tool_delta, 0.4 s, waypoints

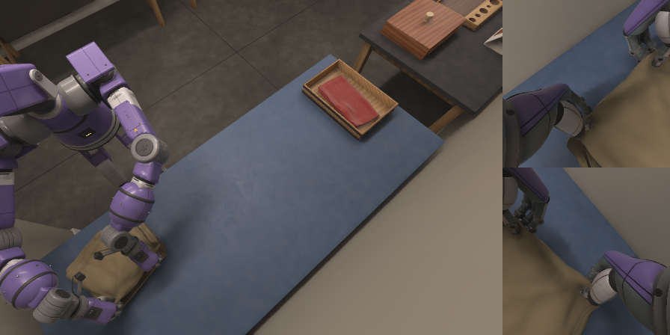R -524 992 -104, -21 97 10, 86 24 -44, 0, tips 17 44 122, 19 61 125, 4 58 125, -12 54 122. L -415 992 44, -17 97 17, -68 -24 69, 0, tips 19 -44 122, 26 -59 126, 3 -58 125, -12 -53 121. Base. Camera 1059, -3 92 38, 100 3 0

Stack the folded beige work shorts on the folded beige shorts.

R499504504501500500499t503530483i501478491m500490495r500500500 L499496504499500500500t501469482i494523490m501512494r500501500 B500500500
